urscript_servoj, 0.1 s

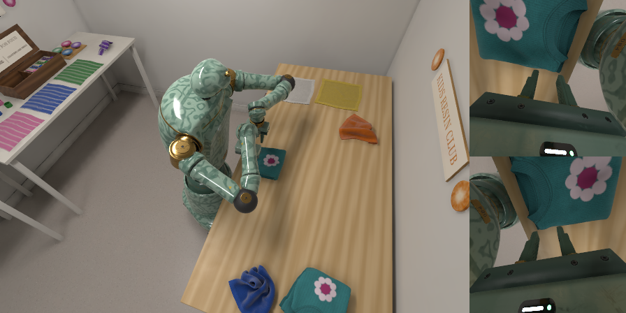R joints 89 22 -78 136 -143 132 155, 317 -62 889, 0 0 -100, 100 0 0, 36. L joints 92 28 -80 140 131 -126 66, 316 87 885, 0 1 -100, -100 0 0, 36. Torso joints 220. Base. Camera 578 -736 1894, -27 54 -80, 94 34 -8
servoj([1.5575, 0.3815, -1.3606, 2.3800, -2.4912, 2.2956, 2.6985]) # right
rq_move(171) # right
servoj([1.5983, 0.4813, -1.4026, 2.4355, 2.2841, -2.2036, 1.1437]) # left
rq_move(171) # left
set_torso([0.220])
set_base([0.000, 0.000, 0.0000])

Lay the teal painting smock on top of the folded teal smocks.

servoj([1.5687, 0.3926, -1.3532, 2.3582, -2.4781, 2.2900, 2.6711]) # right
servoj([1.6041, 0.4901, -1.3908, 2.4117, 2.2957, -2.2080, 1.1140]) # left
